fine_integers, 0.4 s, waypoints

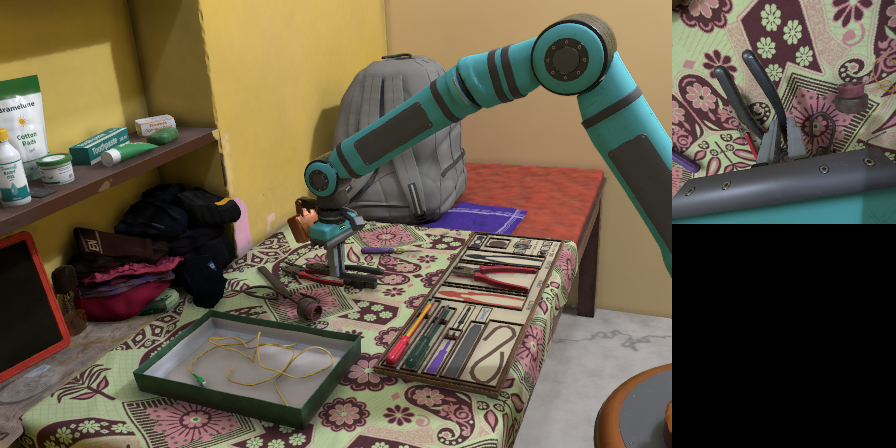R 664 -546 71, 0 0 -100, 78 63 0, 10. Base. Camera 931 830 725, -18 -91 -36, -97 23 -8
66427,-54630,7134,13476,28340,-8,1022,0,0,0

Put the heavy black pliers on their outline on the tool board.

62683,-54760,9734,13480,28346,-28,0,5,2,2
